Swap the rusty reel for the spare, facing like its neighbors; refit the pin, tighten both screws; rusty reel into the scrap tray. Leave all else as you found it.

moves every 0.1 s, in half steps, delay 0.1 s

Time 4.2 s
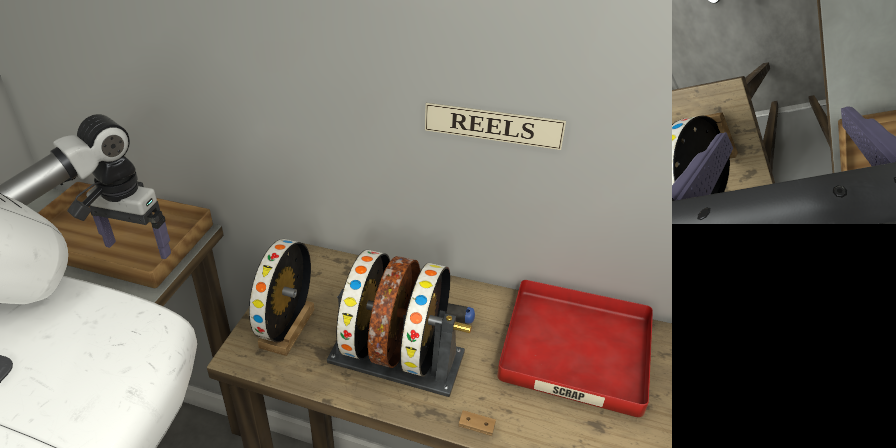C537 R402688485500600499406500534110e343650422

hold
B502498500
B507491500
B514483500
B520475500
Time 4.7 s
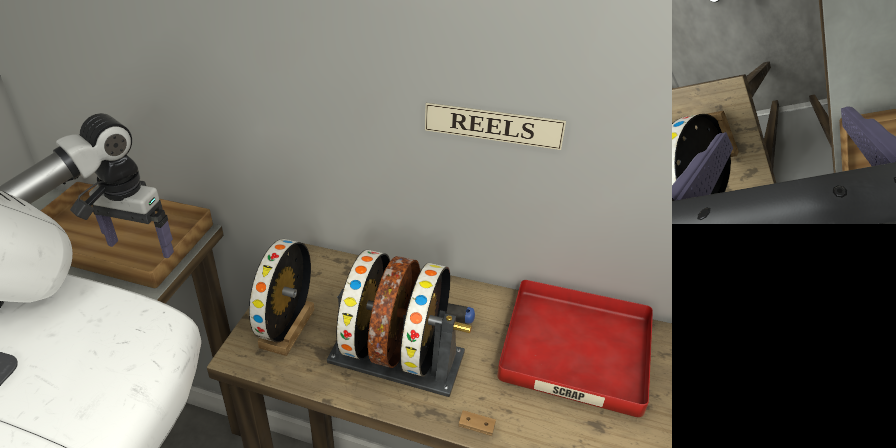C537 R406688487500600500406500534110e347650423

B525469500
B529464500
B531463500
B530463500
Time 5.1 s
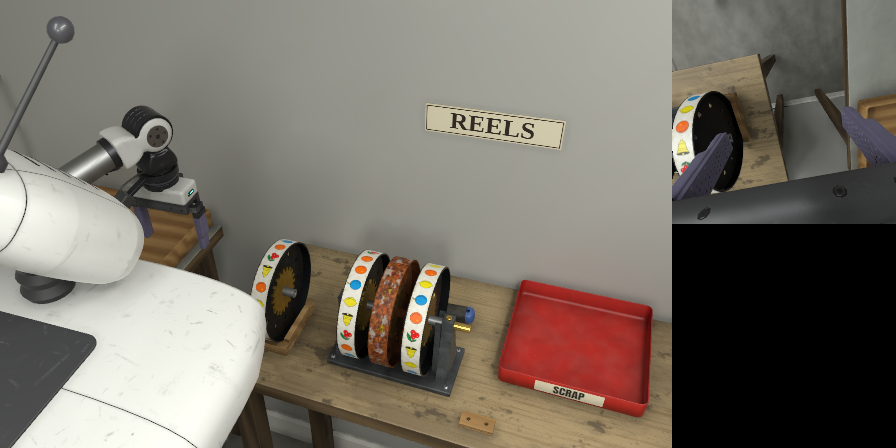C537 R424688493500600499406500534110e365650430

B528466499
B524470500
B519477500
B512484500
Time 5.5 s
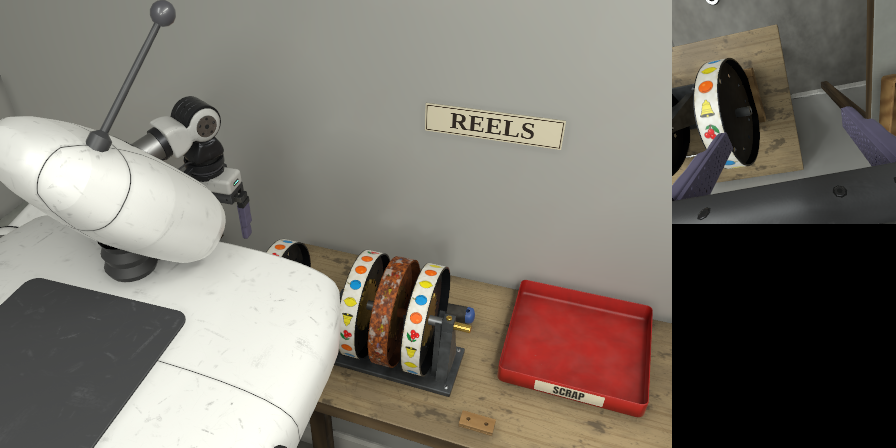C537 R441688499500600499406500534110e381650435

B506493500
hold
hold
hold
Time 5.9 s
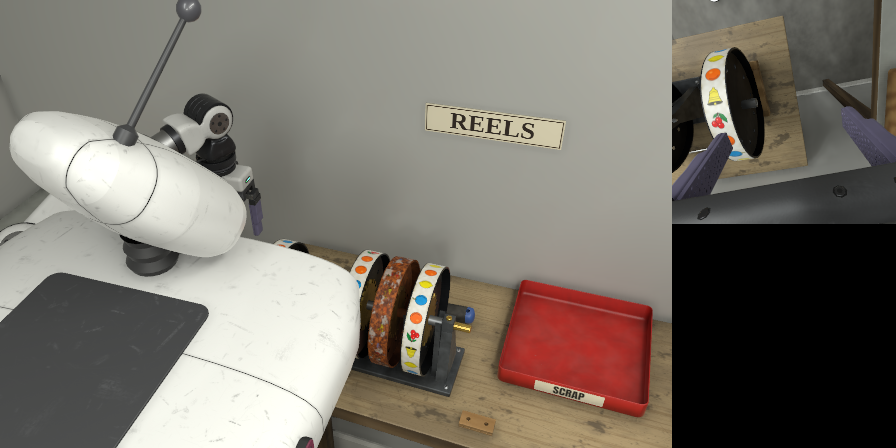C537 R442688500500600499406500534110e383650436

hold
hold
hold
R525506504501496501460
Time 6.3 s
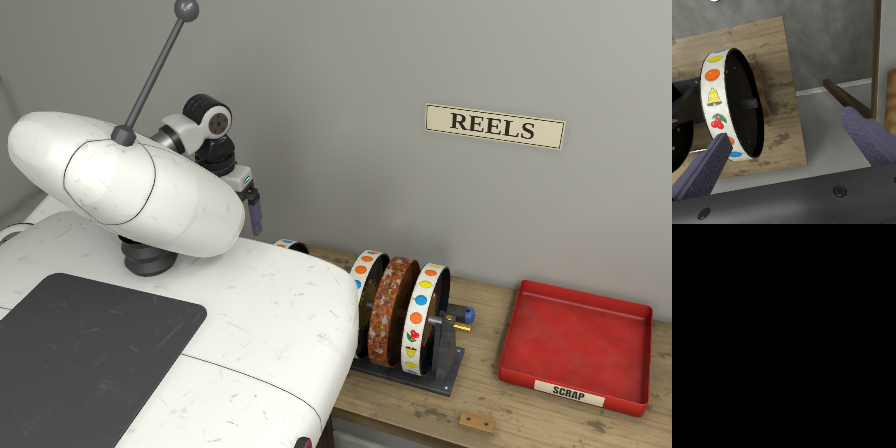C537 R442688500500600499406500534110e383650436

R553510508501490504460
R575514510501486507460
R587518512501484507500
R603522514504482507460
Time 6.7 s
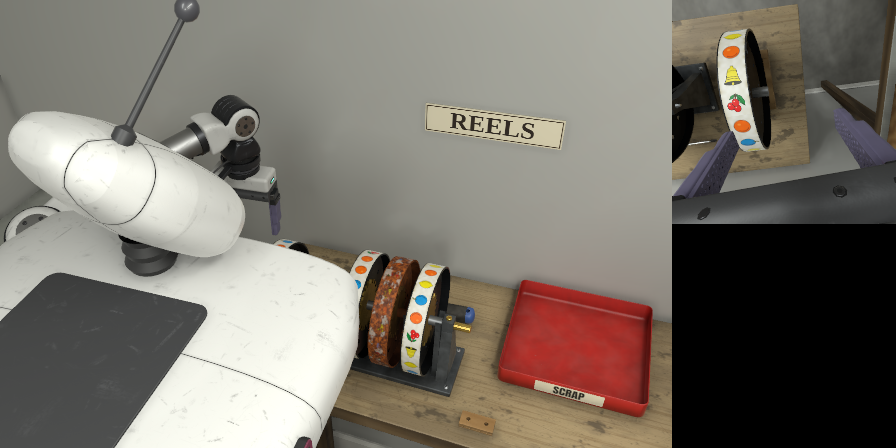C537 R457691502495600500403496525082e391646446

R611522514505478509462e572496581
R614524515505472509500e582500583
R611528514505466509500
R600528511505464506500e582504566
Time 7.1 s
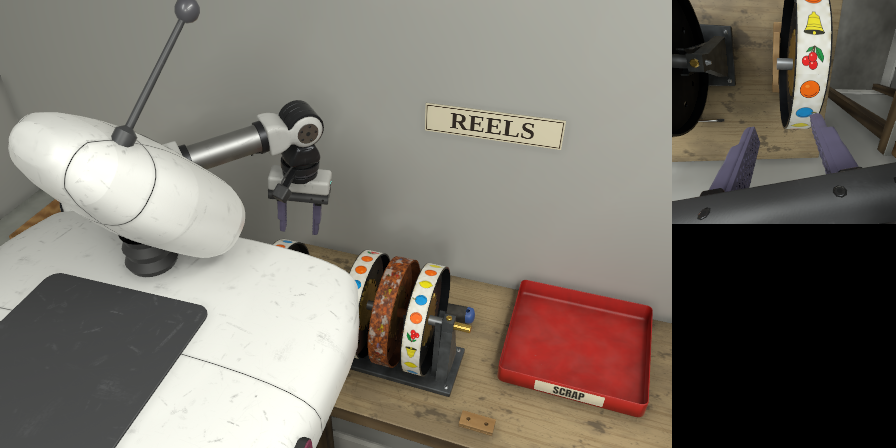C537 R484697505487599502401487501044e409644462

R589528508507466502500e568526559
R573526506504472499500
R556522505504478499500
R531512501501486499500
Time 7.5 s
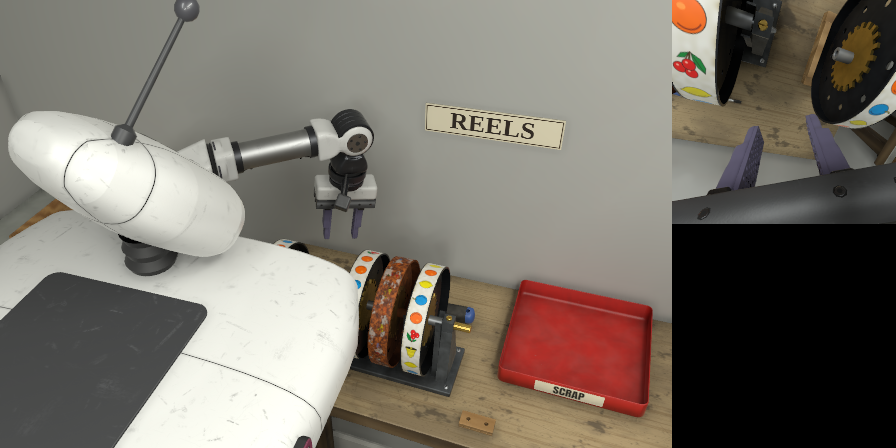C537 R498702507486599503403487481044e422647472

R510504499
R500500500
hold
R504500502
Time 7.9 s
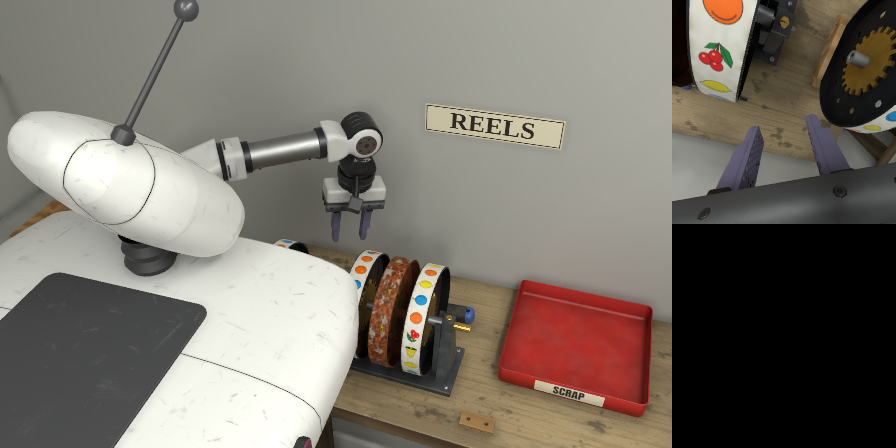C537 R499702506486599502403487480044e423647473

R522506507501496501500
R543512512504490504500
R566518515504484507500
R581522517504480507500
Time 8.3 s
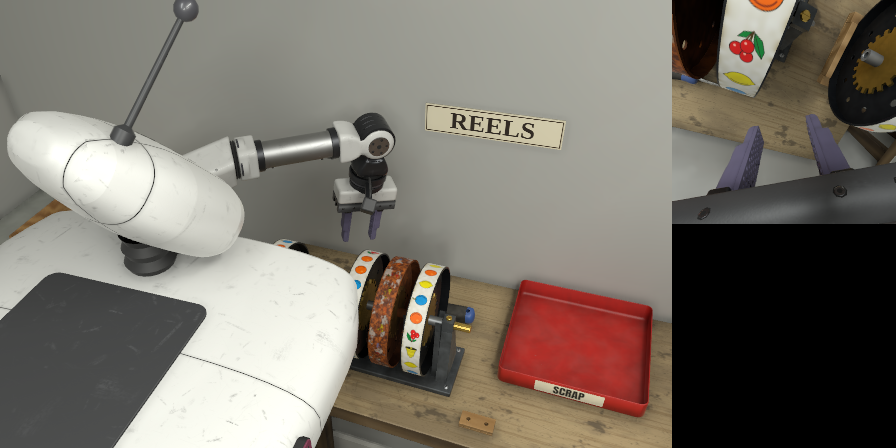C537 R509705509482598503406484471044e433648477

R594528517505474506500
R601532513508468506500
R596534504508464506500
R587534494510462505500
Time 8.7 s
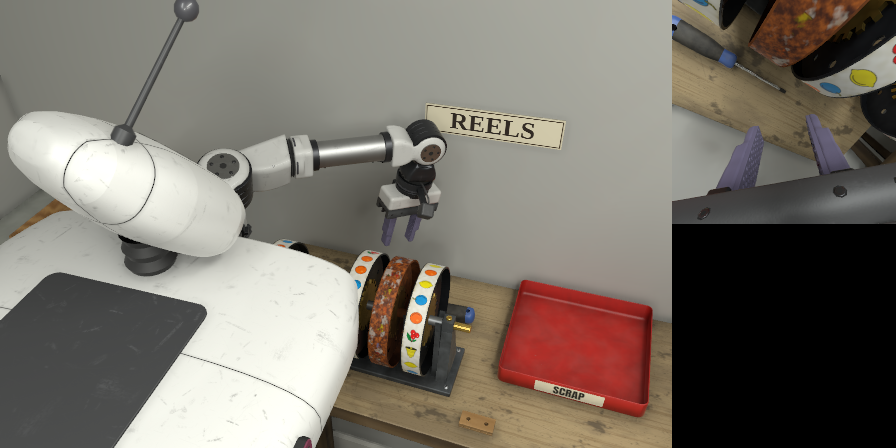C537 R528711511477597503414481452044e456650482

R579538479510458502500
R578540469511456503500
R582546462510456505500
R588548460510456507500
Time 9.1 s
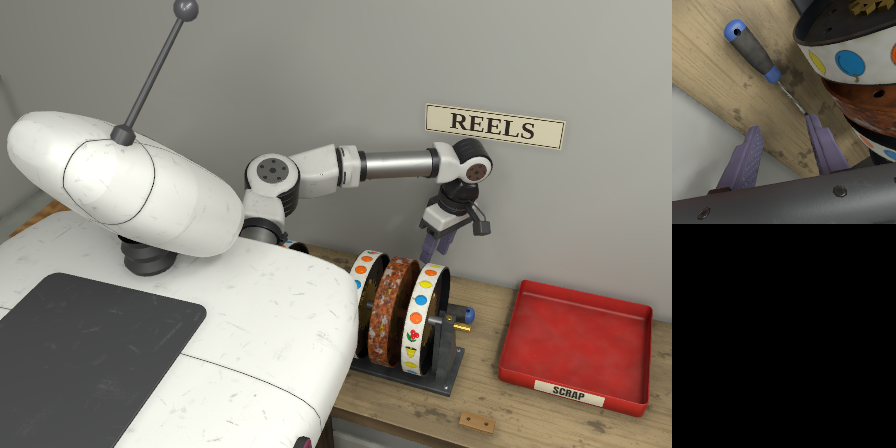C537 R545720505473596502435483426044e474655482

R581544461508460509500
R569538466507466507500
R553530472505474506500
R540522479504482504500
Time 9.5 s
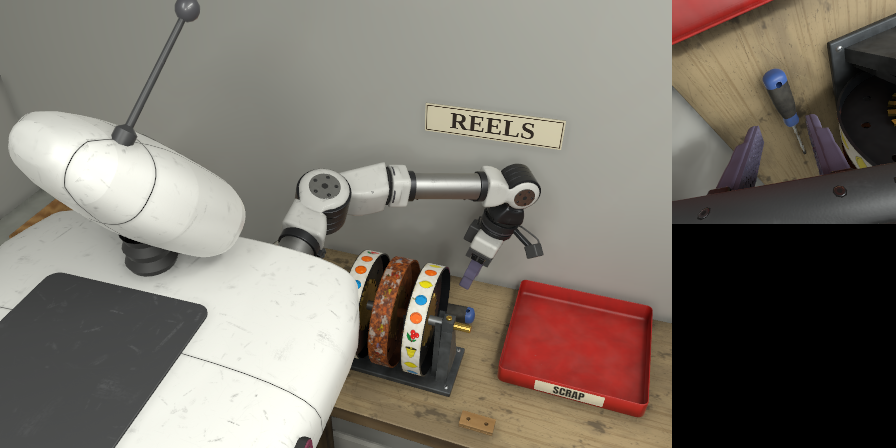C537 R560728498467594499457484411044e493662478

R523512490
R507504496500498500500
hold
hold
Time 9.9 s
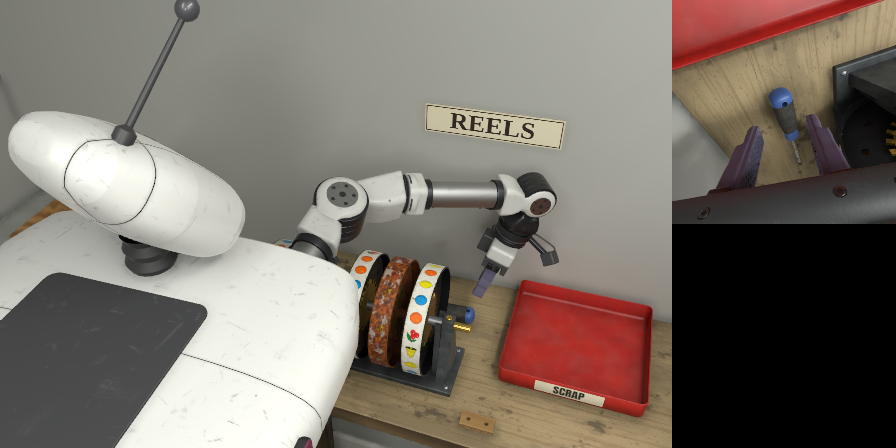C537 R563730497466594498461484409044e497663477

R487520507499500501500
R474542513496498501500
R464558514496498501500
R464564511496500501500
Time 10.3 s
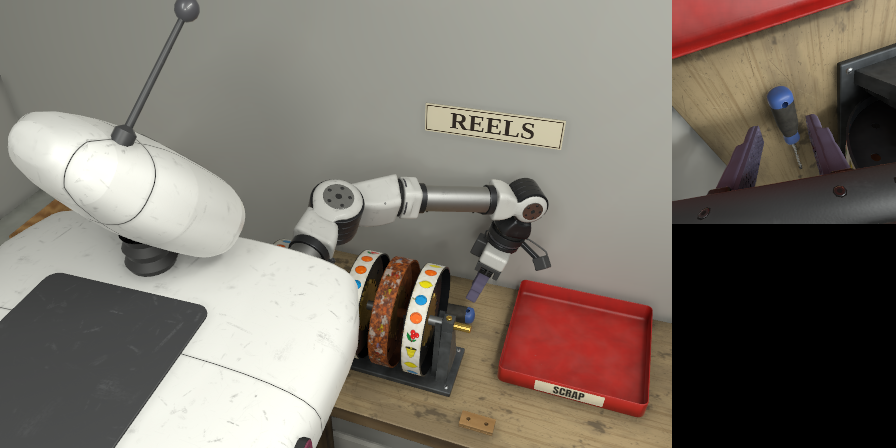C537 R558738499465594496462482409044e493667479

R469560504
R474552502
R480540499
R487530498
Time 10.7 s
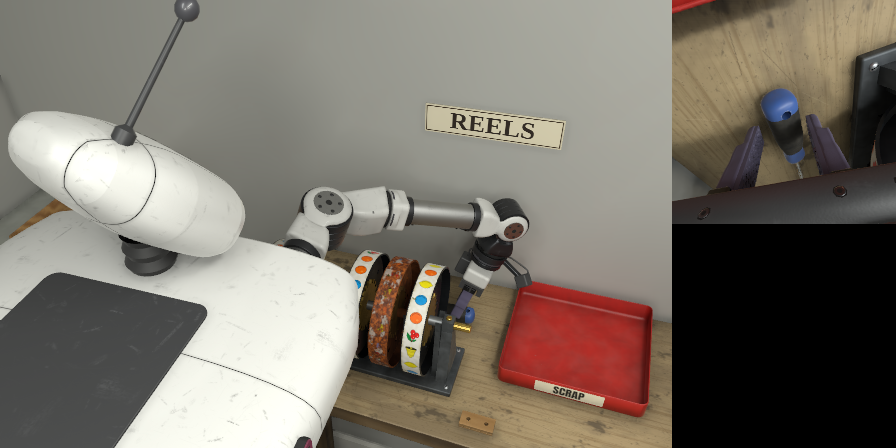C537 R553749499465593495462481410044e489672481

R494514500
R497504500
hold
R500500500500500500460
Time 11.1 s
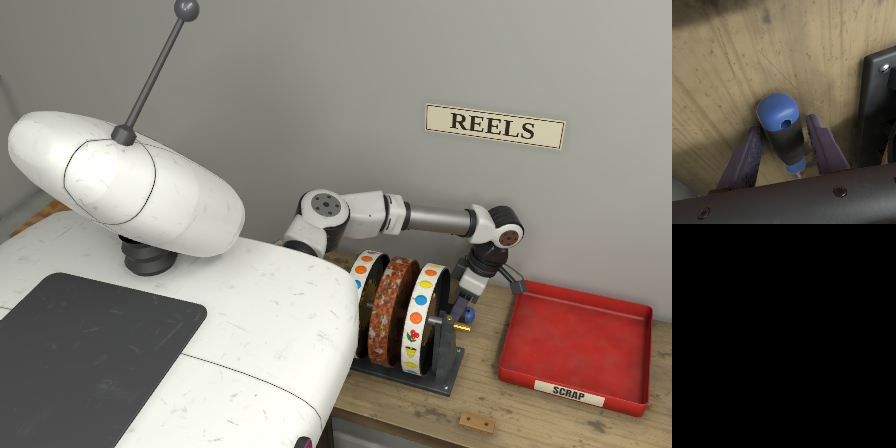C537 R552751499465593495462481410044e488672482

R500500500500500500460
R500500500500500500460
hold
R500500500500500500464
hold
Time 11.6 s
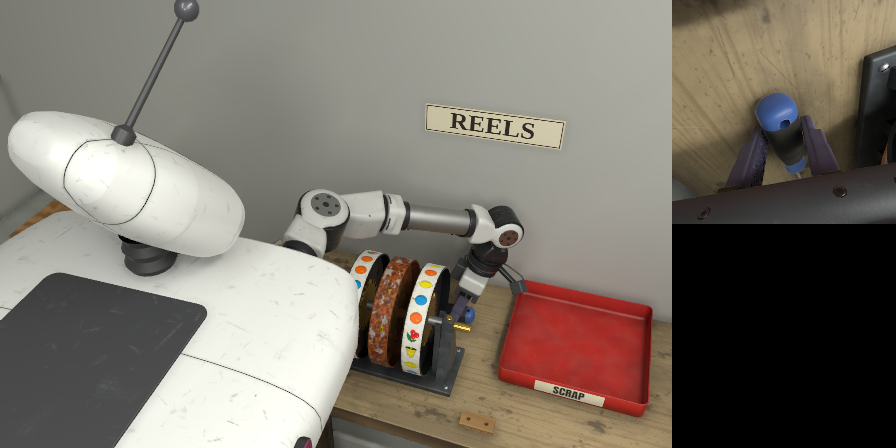C537 R552751499465593495462481410033e488672482

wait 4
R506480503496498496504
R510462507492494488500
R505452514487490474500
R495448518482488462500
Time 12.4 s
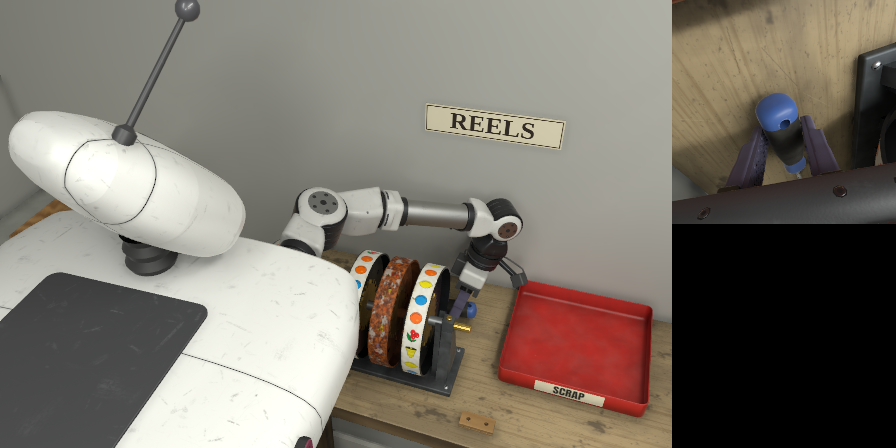C537 R553746500471595490463480409033e483671483

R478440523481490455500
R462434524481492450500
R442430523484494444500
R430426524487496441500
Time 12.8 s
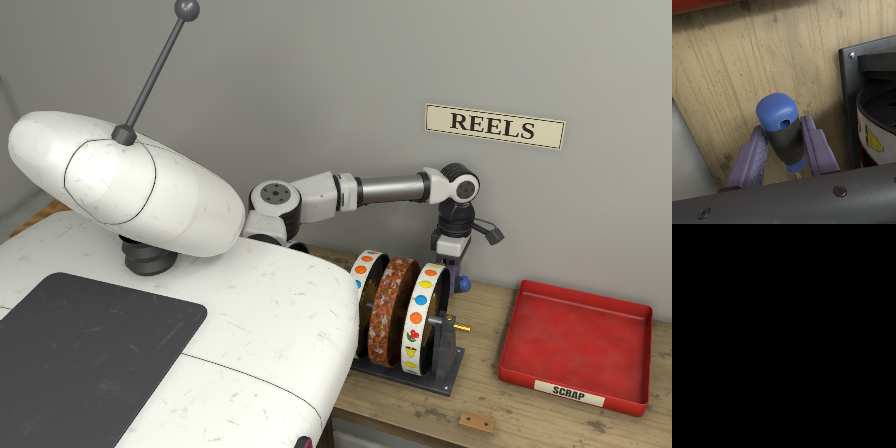C537 R547733505506597476462480409033e455670487

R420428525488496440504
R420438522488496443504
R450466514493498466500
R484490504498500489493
